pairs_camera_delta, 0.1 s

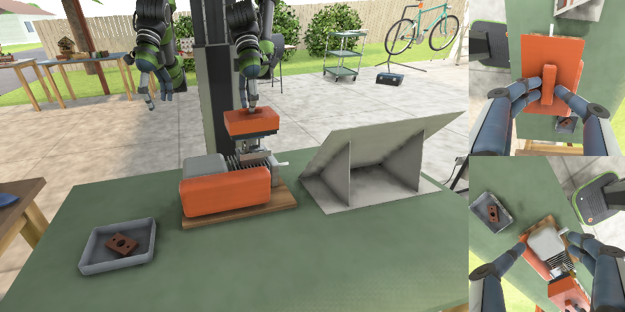R -224 -166 687, 6 85 52, 27 -51 81, 65, tips 0 -42 145, 12 40 146, -12 40 146. L 45 -149 681, 5 84 54, 21 52 -83, 20, tips 0 20 145, 12 -17 146, -12 -17 146. Base. Camera 532, -6 -85 -52

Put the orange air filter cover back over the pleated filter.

R: position x=+0 y=+0 z=+0 grip=+1 thumb thumb_x=+0 thumb_y=+0 thumb_z=+0 index index_x=+0 index_y=+0 index_z=+0 middle middle_x=+0 middle_y=+0 middle_z=+0 | L: position x=+10 y=-32 z=-7 rotation rx=+0.0 ry=-0.8 rz=-0.5 grip=+26 thumb thumb_x=+0 thumb_y=+16 thumb_z=+0 index index_x=+0 index_y=-16 index_z=+0 middle middle_x=+0 middle_y=-16 middle_z=+0 | base forward=+0 left=+0 turn_left=+0.0
